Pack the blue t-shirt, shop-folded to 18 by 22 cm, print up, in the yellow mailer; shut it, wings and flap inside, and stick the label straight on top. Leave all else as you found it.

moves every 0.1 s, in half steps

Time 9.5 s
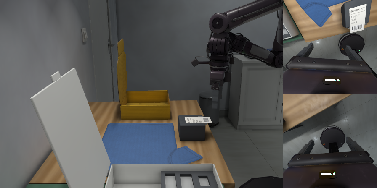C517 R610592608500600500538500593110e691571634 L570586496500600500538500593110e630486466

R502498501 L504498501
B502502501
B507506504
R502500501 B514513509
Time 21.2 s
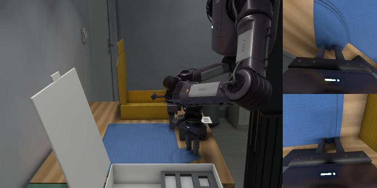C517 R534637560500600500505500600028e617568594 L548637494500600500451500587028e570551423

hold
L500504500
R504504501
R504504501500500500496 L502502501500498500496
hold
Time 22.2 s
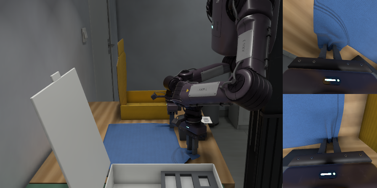C517 R534637560499600500505500600019e617568594 L547637494500600501450500587020e570551423

hold
R504504501500500500496 L502504501498500501496
hold
L502504501500500500500
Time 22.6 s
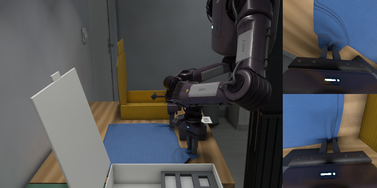C517 R534637560499600500505500600016e617568594 L547637494500600500450500587016e570552423

hold
R504504501501500498495 L502504499500500500495
R502506501
R502506501
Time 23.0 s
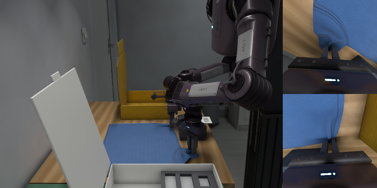C517 R534637560500600500505500600011e617568594 L547637494500600500450500587011e570551423

hold
R504504501500500500497 L502504501500500500497
hold
L502504499
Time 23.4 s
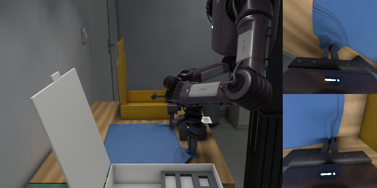C517 R534637560499600500505500600007e617568595 L547637494500600500451500587007e570551423

hold
R504502501500500500497 L502504499498500499497
hold
R502504501500500500504 L500504500500498500503
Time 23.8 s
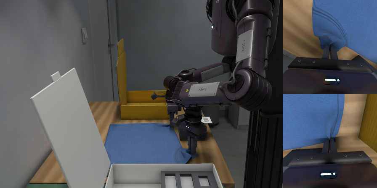C517 R534637560499600500505500600003e617568595 L547637494500600500451500587004e570552423

hold
R504502501501500498495 L502504499500500500495
hold
hold
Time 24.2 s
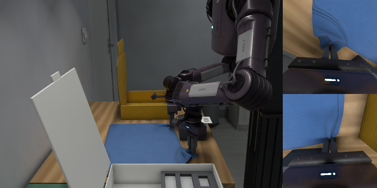C517 R534637560500600500505500600004e616568595 L547637494500600501450500587004e570551423

hold
R502504501
hold
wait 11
Re494500505
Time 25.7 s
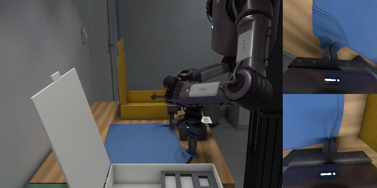C517 R534637559500600500505500600003e616568595 L547637494500600501450500587004e570551423

hold
R503504503e491502503
R503504503498500499500e486504504
R503502503 L500500500
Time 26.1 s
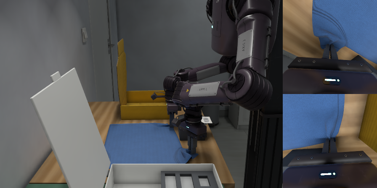C517 R534637560499600500505500600003e614568596 L547637494500600501450500587004e570551423

R501498502 L498494499498502499500
R501492502499500498500 L496484499498506499500
R499486502 L492474500501508498500
R496484501501498498500 L490468499501510498500
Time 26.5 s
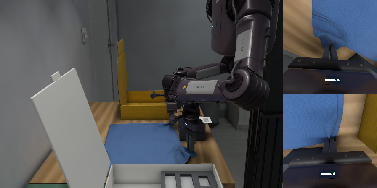C517 R534635560501600499504501600003e615569593 L546633494501600501455500589004e568551423

R494482500501498496500 L488466498501512496500
R491480501501500496500 L483464501501514496500e467492507
R489480501501500496500 L479462502501516496500e449480503
R489480503499498496500 L474462503501518496500e435464499
